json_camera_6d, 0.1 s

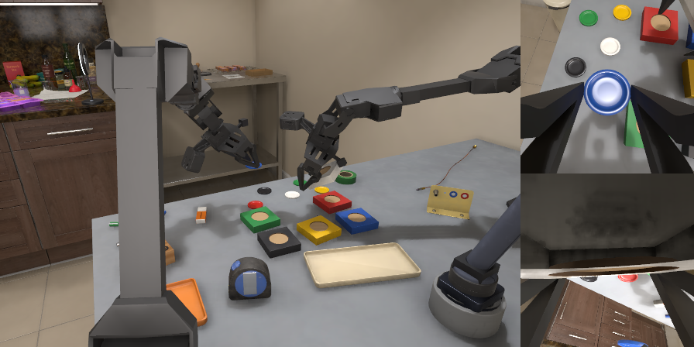R 111 12 838, -30 72 63, -41 50 -76, 65. L -23 -27 842, 53 57 62, 54 34 -77, 39. Camera 439, -2 -92 -40
{"right": {"position": [0.111, 0.012, 0.838], "rotation": [0.863, 0.484, -0.145, -0.410, 0.504, -0.760], "gripper": 0.065}, "left": {"position": [-0.023, -0.027, 0.842], "rotation": [0.650, -0.749, 0.128, 0.540, 0.337, -0.771], "gripper": 0.039}}

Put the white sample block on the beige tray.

{"right": {"position": [0.117, 0.018, 0.818], "rotation": [0.937, 0.349, -0.015, -0.178, 0.439, -0.881], "gripper": 0.059}, "left": {"position": [-0.015, -0.034, 0.805], "rotation": [0.626, -0.763, 0.161, 0.587, 0.325, -0.741], "gripper": 0.035}}
